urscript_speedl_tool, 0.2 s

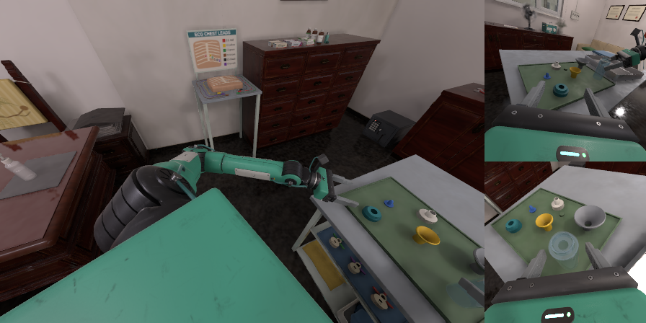R 583 489 45, 33 61 72, 91 0 -42, 80. L 369 468 314, 95 17 -27, -27 -1 -96, 80. Base. Camera 579, 0 71 71, 100 0 0

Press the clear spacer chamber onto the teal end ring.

speedl(in_tool([-0.030, -0.002, 0.070, 0.00, 0.00, 0.00]), a=5) # right
rq_move(69) # right
speedl(in_tool([0.000, 0.000, 0.000, 0.00, 0.00, 0.00]), a=5) # left
rq_move(70) # left
set_base([0.000, 0.000, 0.00])
